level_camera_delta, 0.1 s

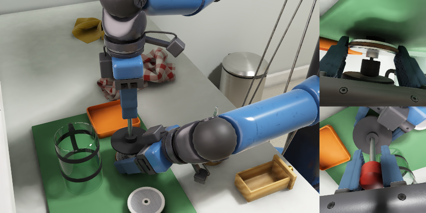R -57 417 534, 0 100 0, 17 0 -99, 27. L -54 547 531, -68 61 42, -53 -1 -85, 71. Base. Camera 579, 0 62 79, 100 -1 0

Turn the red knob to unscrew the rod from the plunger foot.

R500501500500445500491 L500504500500500499494 B500500500
